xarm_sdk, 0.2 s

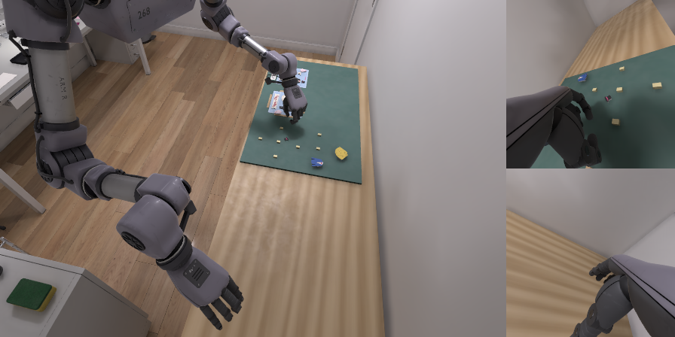R 486 -386 1040, 0 0 -100, 100 0 0, 96, tips 15 -12 123, 26 105 124, 5 106 125, -16 106 122, -40 102 103. L 309 346 866, 0 -1 -100, -87 49 0, 12, tips 15 -27 109, 23 -66 110, 5 -43 75, -11 -40 66, -27 -37 59. Base. Camera 627 -488 1654, -31 53 -79, 84 53 3
right.set_servo_cartesian([486.2, -386.0, 1039.6, -180.0, 0.1, 90.0])
right.set_gripper_position(850)
right.move_thumb(15.0, -12.1, 123.1)
right.move_index(25.9, 105.4, 124.4)
right.move_middle(5.0, 106.3, 125.3)
right.move_ring(-16.1, 106.2, 121.7)
right.move_little(-39.7, 102.0, 103.2)
left.set_servo_cartesian([309.2, 345.6, 866.0, -179.9, -0.3, -119.6])
left.set_gripper_position(109)
left.move_thumb(15.1, -27.1, 108.7)
left.move_index(22.6, -65.8, 109.7)
left.move_middle(5.0, -43.2, 74.5)
left.move_ring(-11.3, -40.0, 65.7)
left.move_little(-27.0, -37.4, 59.1)
base.move(0.0, 0.0, 0.0)

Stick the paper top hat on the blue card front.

right.set_servo_cartesian([486.4, -386.0, 1039.6, -180.0, 0.0, 90.0])
right.move_thumb(15.0, -12.0, 123.1)
left.set_servo_cartesian([329.2, 291.2, 857.0, -180.1, 0.1, -111.1])
left.set_gripper_position(111)
left.move_thumb(15.0, -26.7, 108.6)
left.move_index(22.8, -66.1, 109.7)
left.move_middle(5.0, -43.2, 74.7)
left.move_ring(-11.5, -39.8, 65.4)
left.move_little(-27.1, -37.4, 59.2)
base.move(-0.2, -0.1, 0.0)
